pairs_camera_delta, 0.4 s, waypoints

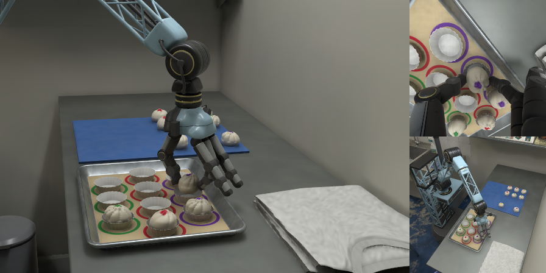R -36 98 1244, 0 96 29, 87 14 -47, 45, tips 0 -36 175, 30 111 168, 0 33 178, -30 115 166. Base. Camera 523, 3 -95 -30

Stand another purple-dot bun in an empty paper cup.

position x=-1 y=+11 z=+4 rotation rx=-0.2 ry=+0.1 rz=-0.1 grip=-15 thumb thumb_x=+0 thumb_y=+3 thumb_z=-1 index index_x=+0 index_y=+6 index_z=-5 middle middle_x=+0 middle_y=-3 middle_z=-1 ring ring_x=+0 ring_y=+3 ring_z=-2 | base forward=+0 left=+0 turn_left=+0.0
